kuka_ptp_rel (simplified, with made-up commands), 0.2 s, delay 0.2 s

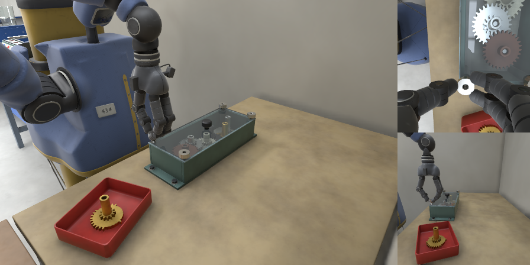R joints 153 32 -115 133 -62 45 -167, 476 -101 936, 0 -1 -100, 100 -4 0, 17, tips 0 -20 176, 15 18 178, -15 20 178. Torso joints 353. Base. Camera 1000 -501 1283, -58 65 -48, 74 67 0

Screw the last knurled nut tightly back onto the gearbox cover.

PTP_REL {A1 -0.42, A2 0.05, A3 -0.10, A4 0.29, A5 0.12, A6 -0.60, A7 0.17}
GRIP(1.7)
SET_thumb({thumb_x 0.0, thumb_y -2.6, thumb_z 2.3})
SET_index({index_x 0.0, index_y 2.0, index_z 2.1})
SET_middle({middle_x 0.0, middle_y 3.0, middle_z 1.7})
